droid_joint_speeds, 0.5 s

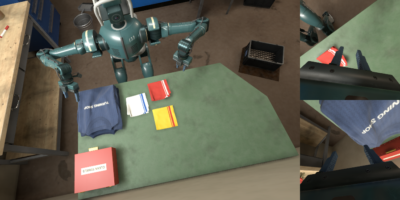R joints 72 88 -50 132 75 -98 70, 383 -399 966, 44 -26 -86, 51 86 0, 79. L joints 108 83 -85 126 105 -107 0, 316 347 953, 0 1 -100, 72 70 1, 38. Torso joints 274. Base. Camera 881 98 1843, -39 0 -92, 18 98 -8

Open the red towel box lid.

[0.00, 0.00, 0.00, 0.00, 0.00, 0.00, 0.00, 0.28, 0.00, 0.00, 0.00, 0.00, 0.00, 0.00, 0.00, 0.65, 0.000, 0.023, -0.054, 0.434]
